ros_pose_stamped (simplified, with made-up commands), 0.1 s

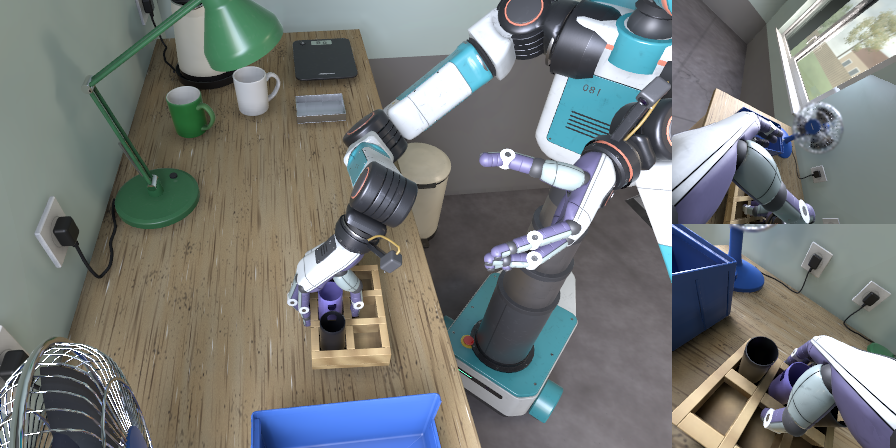R 615 -183 62, 3 22 -98, 72 -68 -13, 58, tips 17 11 123, 20 85 123, 3 84 123, -13 84 119, -28 82 106. L 532 -13 340, 57 -82 -6, -75 -55 36, 93, tips 15 10 122, 21 -103 119, 4 -105 123, -13 -106 119, -28 -102 98. Camera 940 94 725, -53 -43 -73, -63 77 0
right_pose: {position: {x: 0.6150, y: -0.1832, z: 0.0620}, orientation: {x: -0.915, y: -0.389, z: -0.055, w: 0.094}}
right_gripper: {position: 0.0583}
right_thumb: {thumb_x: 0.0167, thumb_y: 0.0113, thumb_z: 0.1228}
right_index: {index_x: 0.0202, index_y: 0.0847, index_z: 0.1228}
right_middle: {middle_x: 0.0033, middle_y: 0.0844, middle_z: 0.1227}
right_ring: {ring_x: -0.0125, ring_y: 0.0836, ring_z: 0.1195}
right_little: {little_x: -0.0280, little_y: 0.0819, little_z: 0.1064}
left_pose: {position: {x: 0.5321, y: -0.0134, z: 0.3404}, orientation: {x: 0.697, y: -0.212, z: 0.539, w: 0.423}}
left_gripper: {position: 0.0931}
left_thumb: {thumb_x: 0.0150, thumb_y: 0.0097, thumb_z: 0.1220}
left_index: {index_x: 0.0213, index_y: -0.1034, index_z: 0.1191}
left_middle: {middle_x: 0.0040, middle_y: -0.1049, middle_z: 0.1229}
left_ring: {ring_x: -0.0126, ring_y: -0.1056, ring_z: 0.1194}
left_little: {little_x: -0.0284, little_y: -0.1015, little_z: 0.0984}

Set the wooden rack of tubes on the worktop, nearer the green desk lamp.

right_pose: {position: {x: 0.5785, y: -0.2289, z: 0.0635}, orientation: {x: -0.915, y: -0.389, z: -0.053, w: 0.096}}
right_gripper: {position: 0.0436}
right_thumb: {thumb_x: 0.0169, thumb_y: 0.0553, thumb_z: 0.1068}
right_index: {index_x: 0.0201, index_y: 0.0589, index_z: 0.1201}
right_middle: {middle_x: 0.0041, middle_y: 0.0678, middle_z: 0.1197}
right_ring: {ring_x: -0.0118, ring_y: 0.0772, ring_z: 0.1192}
right_little: {little_x: -0.0271, little_y: 0.0796, little_z: 0.1065}
left_pose: {position: {x: 0.5317, y: -0.0138, z: 0.3404}, orientation: {x: 0.697, y: -0.212, z: 0.539, w: 0.423}}
